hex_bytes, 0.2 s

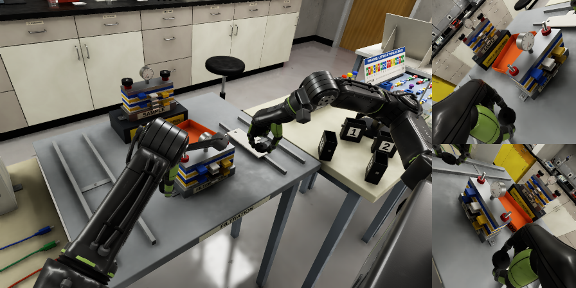R 157 461 623, -1 100 0, -92 -1 38, 16, tips 15 25 124, 15 67 125, 7 45 63, -10 43 56, -22 42 51. L -82 460 457, 0 100 0, 31 0 -95, 16, tips 14 -24 124, 15 -66 125, 7 -45 62, -10 -43 56, -22 -42 51. Camera 564, 4 59 80, 100 -7 0

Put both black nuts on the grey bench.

7FA7F5A0980A7FC804FD08008008008008008008008008008008008008008008008008089FD800800800FCD800800800800800800800800800800800800800800800
